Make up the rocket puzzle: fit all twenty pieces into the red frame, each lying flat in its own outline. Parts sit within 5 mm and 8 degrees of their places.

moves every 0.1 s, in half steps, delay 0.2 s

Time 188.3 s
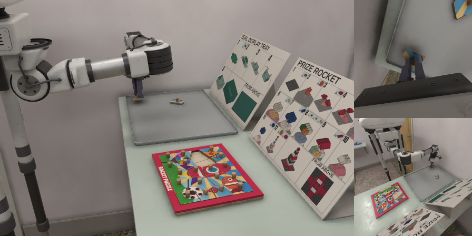C524 R456619584500600501578500437011e484559497

R547486403498490500500e507494396
R555494389500490500500e501498376
R559498381500490500500e493504366
R557500381500488500500e483508370
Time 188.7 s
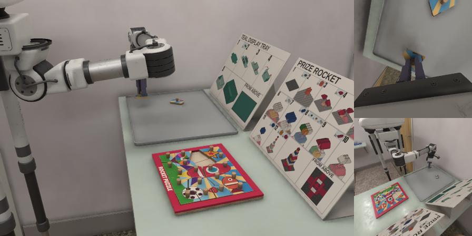C524 R463614570499600501581501441011e486558482

R557500381498488500500e473506372
R557500381498488500500e465508376
R559500379498488500500e457508382
R557500381498488500500e451510387
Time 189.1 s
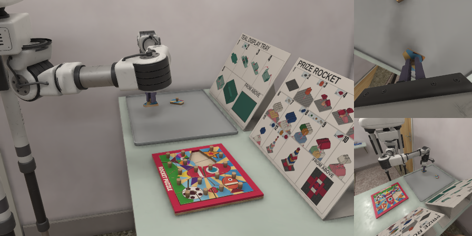C524 R474614546500600501585501448011e483559455

R557502381498490500500e445514393
R559500381500490500500e439510401
R559500381500488500500
R557500381500488500500
